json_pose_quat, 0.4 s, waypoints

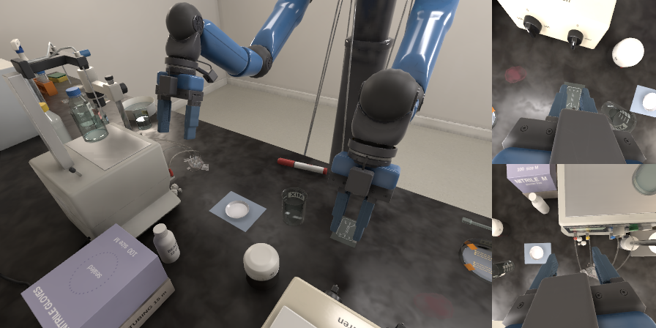R 782 -138 170, 43 6 -90, 15 -99 0, 68. L 762 261 86, 38 3 -92, 8 -100 0, 27. Camera 1088 324 461, -60 -52 -60, -61 79 -7
{"right": {"position": [0.782, -0.138, 0.170], "rotation": [0.017, -0.972, -0.071, -0.222], "gripper": 0.068}, "left": {"position": [0.762, 0.261, 0.086], "rotation": [0.006, -0.980, -0.039, -0.196], "gripper": 0.027}}

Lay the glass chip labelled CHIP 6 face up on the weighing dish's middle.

{"left": {"position": [0.809, 0.137, 0.117], "rotation": [-0.010, -0.980, 0.047, -0.195], "gripper": 0.024}}
